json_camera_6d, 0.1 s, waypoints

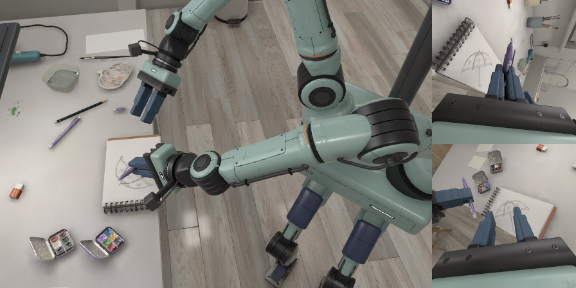R -178 -71 919, -45 88 13, -68 -43 59, 35. L -175 49 855, -75 -3 66, -32 -86 -40, 9. Camera 846, 0 -62 -78
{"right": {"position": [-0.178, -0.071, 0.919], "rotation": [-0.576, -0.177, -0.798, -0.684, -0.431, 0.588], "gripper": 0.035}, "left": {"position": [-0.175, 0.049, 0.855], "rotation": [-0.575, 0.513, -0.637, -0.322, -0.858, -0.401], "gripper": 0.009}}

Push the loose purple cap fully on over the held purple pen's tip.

{"right": {"position": [-0.210, -0.116, 0.987], "rotation": [-0.671, -0.210, -0.711, -0.488, -0.598, 0.636], "gripper": 0.040}, "left": {"position": [-0.175, 0.049, 0.855], "rotation": [-0.572, 0.510, -0.642, -0.314, -0.860, -0.403], "gripper": 0.000}}
